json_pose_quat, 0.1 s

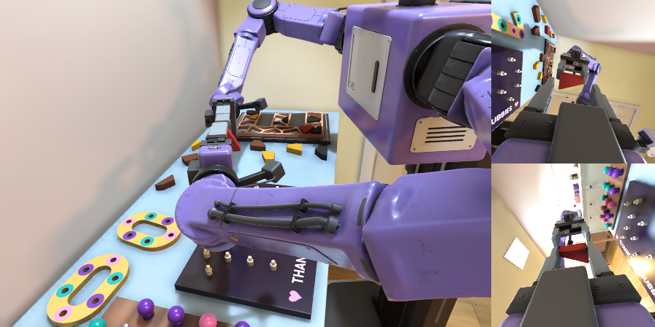R 422 49 220, -1 100 -2, 1 -2 -100, 53. L 422 114 223, 0 -100 -3, 0 -3 100, 70. Base. Camera 369 630 473, 2 -87 -49, -100 1 -6
{"right": {"position": [0.422, 0.049, 0.220], "rotation": [0.701, -0.713, -0.010, 0.001], "gripper": 0.053}, "left": {"position": [0.422, 0.114, 0.223], "rotation": [0.697, 0.717, 0.001, 0.001], "gripper": 0.070}, "base": [0.000, 0.000, 0.000]}

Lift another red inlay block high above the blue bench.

{"right": {"position": [0.421, 0.051, 0.221], "rotation": [0.705, -0.710, 0.000, 0.001], "gripper": 0.043}, "left": {"position": [0.422, 0.114, 0.221], "rotation": [0.707, 0.707, -0.001, 0.001]}}
